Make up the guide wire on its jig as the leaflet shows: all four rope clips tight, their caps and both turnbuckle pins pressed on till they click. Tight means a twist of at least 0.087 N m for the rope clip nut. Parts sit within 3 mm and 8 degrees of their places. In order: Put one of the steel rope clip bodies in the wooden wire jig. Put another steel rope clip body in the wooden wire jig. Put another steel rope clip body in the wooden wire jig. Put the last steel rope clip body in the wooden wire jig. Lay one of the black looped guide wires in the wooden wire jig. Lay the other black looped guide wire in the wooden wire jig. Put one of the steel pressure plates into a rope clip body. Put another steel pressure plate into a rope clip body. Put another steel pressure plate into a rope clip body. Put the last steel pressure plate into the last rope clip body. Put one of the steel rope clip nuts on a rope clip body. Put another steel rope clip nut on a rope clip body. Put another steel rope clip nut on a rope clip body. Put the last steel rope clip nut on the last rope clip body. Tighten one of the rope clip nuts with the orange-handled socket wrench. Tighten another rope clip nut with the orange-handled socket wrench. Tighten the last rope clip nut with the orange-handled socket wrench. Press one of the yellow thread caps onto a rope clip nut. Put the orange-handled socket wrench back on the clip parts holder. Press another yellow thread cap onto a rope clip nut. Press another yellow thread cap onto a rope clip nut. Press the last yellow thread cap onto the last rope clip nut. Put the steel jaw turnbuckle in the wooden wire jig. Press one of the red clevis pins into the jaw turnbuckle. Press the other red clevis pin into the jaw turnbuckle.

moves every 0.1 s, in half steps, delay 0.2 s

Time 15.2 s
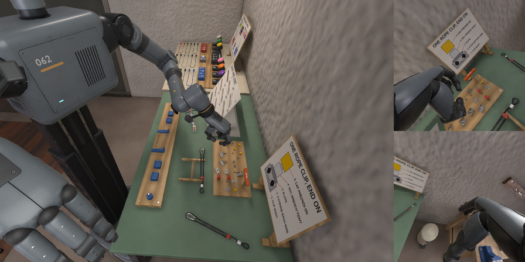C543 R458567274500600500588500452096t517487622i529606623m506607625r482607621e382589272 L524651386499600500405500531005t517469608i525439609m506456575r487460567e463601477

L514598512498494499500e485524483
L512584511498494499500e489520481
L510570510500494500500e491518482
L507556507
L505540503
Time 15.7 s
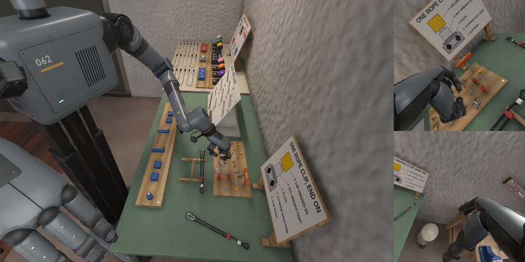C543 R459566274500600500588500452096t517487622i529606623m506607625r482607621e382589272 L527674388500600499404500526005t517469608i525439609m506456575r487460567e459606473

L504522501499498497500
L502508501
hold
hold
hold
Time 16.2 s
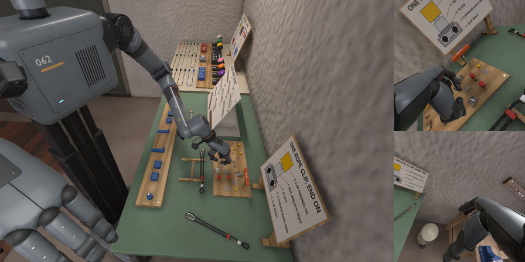C543 R458567274500600500588500452096t517487622i529606623m506607625r482607621e382589272 L528682389500600499403501525005t517469608i525439609m506456575r487460567e458609470

L499508497500504500500
L499518494500506500500
L498522492500506500500
L497520493500506500500
L498520496
L500522500
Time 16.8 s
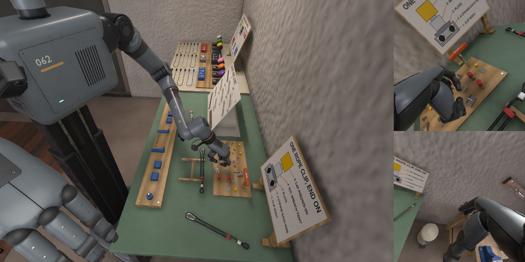C543 R459567274500600500588500452096t517487622i529606623m506607625r482607621e382589272 L528685388500600499404500529005t517469608i525439609m506456575r487460567e458610468

L500520500
L500518500
L500514500
L500512500
hold
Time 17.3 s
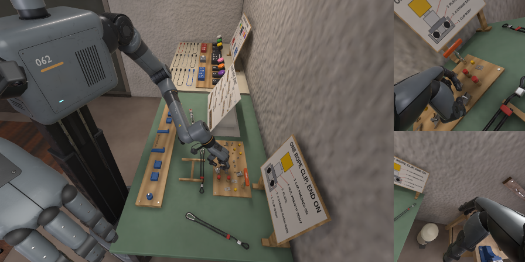C543 R459567274500600500588500452096t517487622i529606623m506607625r482607621e382589272 L528690388500600499404501530005t517469608i525439609m506456575r487460567e457612466

hold
hold
Lt500495500i500505500
hold
Li500505500
Lt500497500i500505500
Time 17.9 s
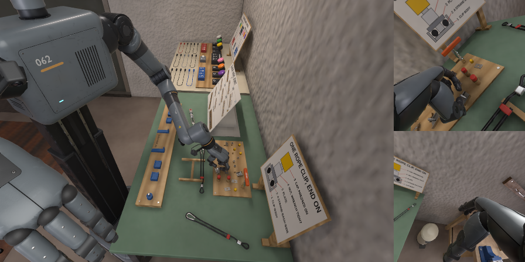C543 R459567274500600500588500452096t517487622i529606623m506607625r482607621e382589272 L528692388500600499404501530003t517468608i525440609m506456575r487460567e457612466

Lt500497500i500505500
Lt500497500i500505500
Lt500499500
Lt500499498i500502498m500500499r500500499
Lt501497498i500503497m500500497r500500497
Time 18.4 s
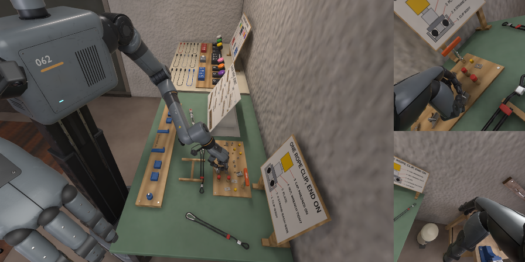C543 R458567274500600500588500452096t517487622i529606623m506607625r482607621e382589272 L528692388500600499404501530000t517463608i524448610m506456575r487460567e457612466

Lt501496498i500504497
Lm500500497r500500497
Lm500500497r500500497
hold
Lm500500497r500500497
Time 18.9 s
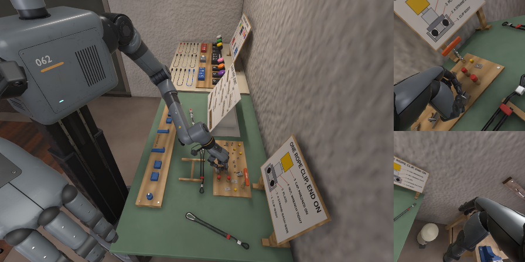C543 R459567274500600500588500452096t517487622i529606623m506607625r482607621e382589272 L528692388500600499404501529000t517463608i524448609m506456571r487460563e457612466

hold
L498494499
L496482499m500500499r500499499
L484476499500502500500
L464476493e491492520
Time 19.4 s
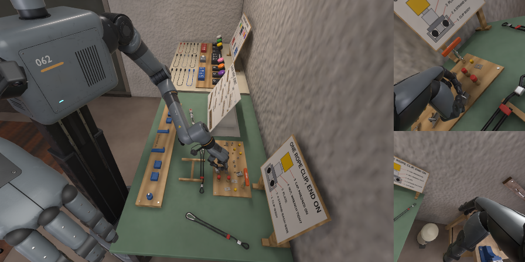C543 R459567274500600500588500452096t517487622i529606623m506607625r482607621e382589272 L527690388500600499404501529000t517463608i524448609m506456568r487459560e457612466

L442482490500504500500
L421486488500508500500
L407488483500510500500
L402490484500508500500
L396492483500508500500
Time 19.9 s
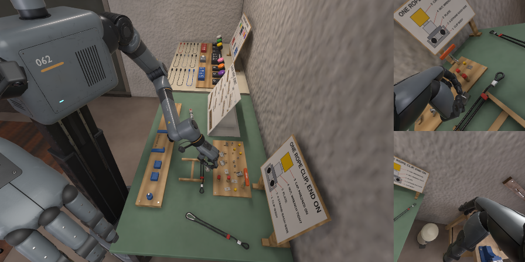C543 R459567274500600500588500452096t517487622i529606623m506607625r482607621e382589272 L511685385501600499406501535000t517463608i524448609m506456567r487459559e450611472

L396492483500510500500e461500515
L397492481502510501500
L399492485502510501500
L400492483499510502500
L405494484499508502500
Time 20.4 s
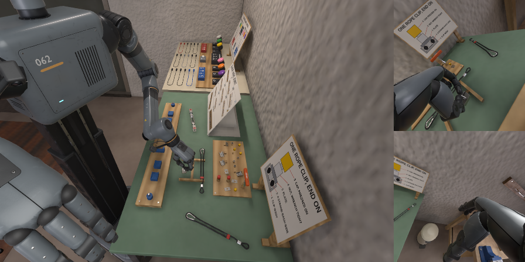C543 R459567274500600500588500452096t517487622i529606623m506607625r482607621e382589272 L483683381501600499409501542000t517463608i524448609m506456567r487459559e438612476

L414494485500508500500e467502502
L426496488500508500500e474500502
L437498489500506500500e478500500
L446502490499504502500
L461506493
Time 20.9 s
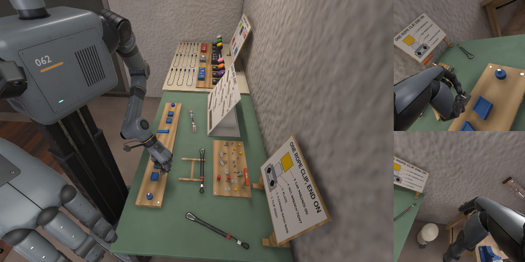C543 R458567274500600500588500452096t517487622i529606623m506607625r482607621e382589272 L462681377501600499412501548000t517463608i524448609m506456567r487459559e430612477

L473510496502502501500
L487510498502502501500
L496506499
hold
hold
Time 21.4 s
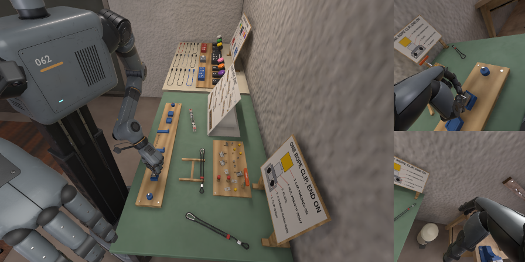C543 R458567274500600500588500452096t517487622i529606623m506607625r482607621e382589272 L454683376500600499413500550000t517463608i524448609m506456567r487459559e426613476

hold
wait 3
L502500501500502500500
L504502501500504500500
L504504498500504500500
L503508499
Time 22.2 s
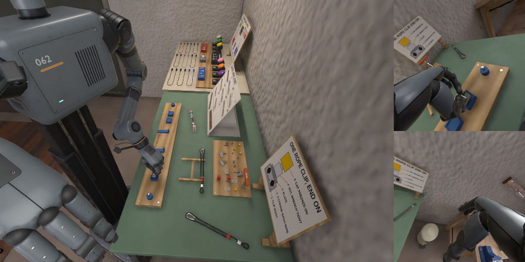C543 R458567274500600500588500452096t517487622i529606623m506607625r482607621e382589272 L455683376500600499414500551000t517463608i524448609m506456567r487459559e427612476

L500510500500502500500
L500510500
L500508500
hold
L500500500
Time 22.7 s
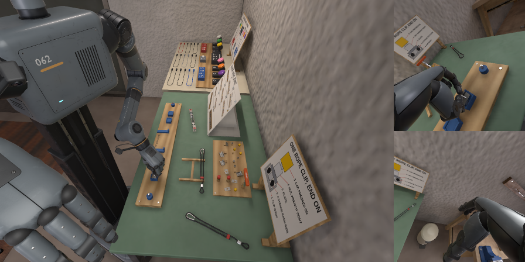C543 R458567274500600500588500452096t517487622i529606623m506607625r482607621e382589272 L455685376500600499415500553000t517463608i524448609m506456567r487459559e427613476

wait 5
Lt501497499i500503499
Lt500499500i500501500
Lt500501500i500499500
Lt500502500i500498500
Lt500503500i500497500
Lt500504500i501494500m500500501r500500501
Lt500504500i501493500m500500504r500501504
Lt500502500m500500505r500501505
Lm500500505r500501505
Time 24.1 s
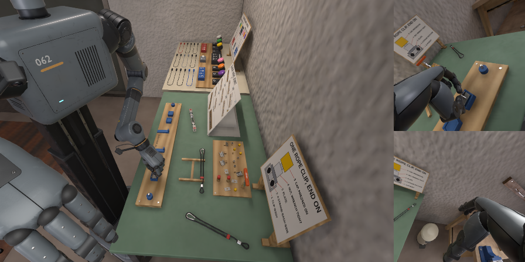C543 R459567274500600500588500452096t517487622i529606623m506607625r482607621e382589272 L455686376500600499415500553001t517467608i525443609m506456568r487459560e427613476

Lm500500504
Lr500500502
hold
Lr500500501
hold
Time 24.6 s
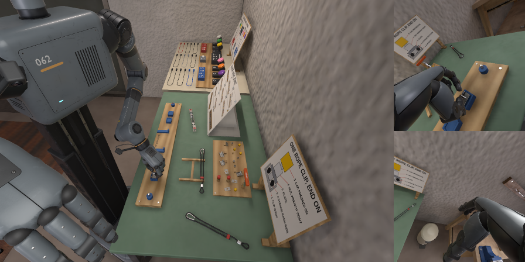C543 R459567274500600500588500452096t517487622i529606623m506607625r482607621e382589272 L455686376500600499415500553004t517468608i525439610m506456575r487460566e427613476

hold
L506482502
L515468506500498500500
L540472515500496500500
L569482523500492500500
L587490528500490500500
L595496531500488500500e540488512
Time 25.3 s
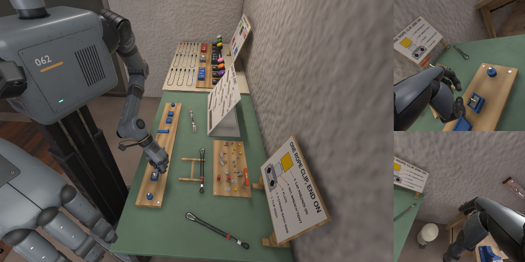C543 R458567274500600500588500452096t517487622i529606623m506607625r482607621e382589272 L461680378500600499414500551004t517468608i525439609m506456575r487460567e429611478

L599498533500488500500
L599498533500488500500
L599500533501486498500
L595500531501486498500
L597500532500488500500e542490499
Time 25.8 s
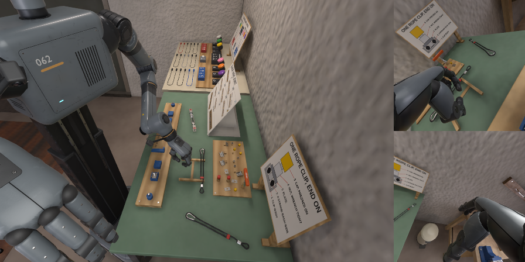C543 R459567274500600500588500452096t517487622i529606623m506607625r482607621e382589272 L490680387500600499408500540004t517468608i525439610m506456575r487460567e440608480

L597500532500488500500e544488499
L599498533499488497500e539490495
L595498531498488499500
L589500529500488500500
L583500527501490498500
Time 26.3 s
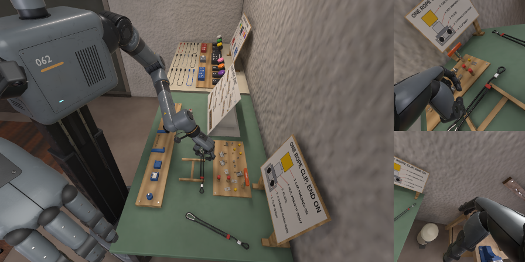C543 R459567274500600500588500452096t517487622i529606623m506607625r482607621e382589272 L516680395500600499404500529004t517468608i525439610m506456575r487460567e451605479

L571502524501492498500
L557504519500492500500
L540508512500494500500
L526508508
L511506505
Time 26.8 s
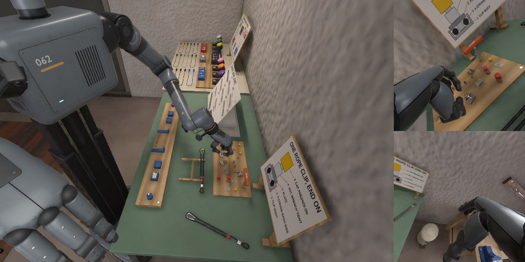C543 R459567274500600500588500452096t517487622i529606623m506607625r482607621e382589272 L533681401500600499402500522004t517468608i525439610m506456575r487460567e457605476

L503502502
hold
hold
hold
L498508496
L497518491500504500500
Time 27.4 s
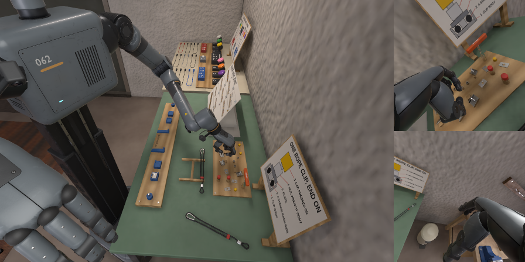C543 R458567274500600500588500452096t517487622i529606623m506607625r482607621e382589272 L535682401500600499402500521004t517468608i525439610m506456575r487460567e458605475

L497520491
L497520491500504500500
L499522494
L499522497e503504492
L500520500
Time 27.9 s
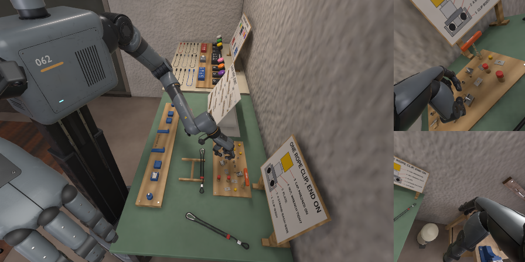C543 R459567274500600500588500452096t517487622i529606623m506607625r482607621e382589272 L535687399500600499403500524004t517468608i525439610m506456575r487460567e458608472

L499518502
L500514500
L499510502
L500504500
L500502500
